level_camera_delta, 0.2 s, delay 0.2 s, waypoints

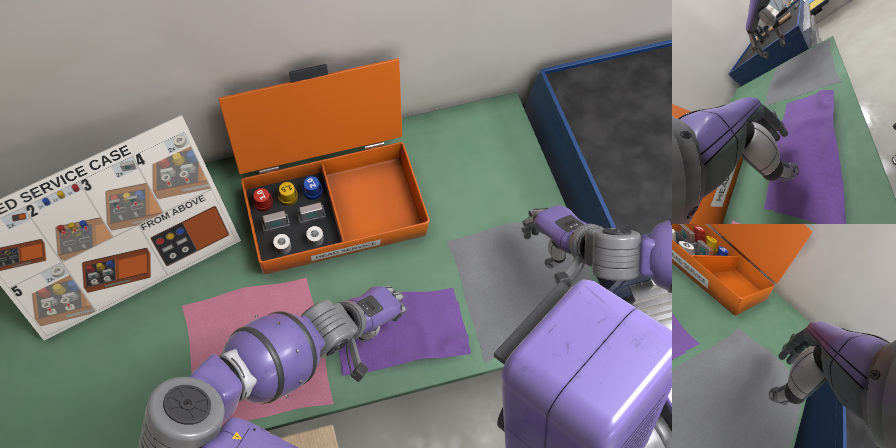R 346 1193 491, -1 100 1, -40 -2 92, 48, tips 15 15 125, 24 78 125, 6 79 125, -10 40 66. L 50 1238 358, 2 100 3, -77 4 -64, 48, tips 15 -16 124, 21 -78 125, 4 -79 125, -13 -79 121. Base. Camera 1300, -2 91 41, 100 3 0

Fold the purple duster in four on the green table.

R500500500500500500501t500500500i500500500m500500500r500500500 L518503506499532501500t500501500i500500500m500500500r500500500 B500500500
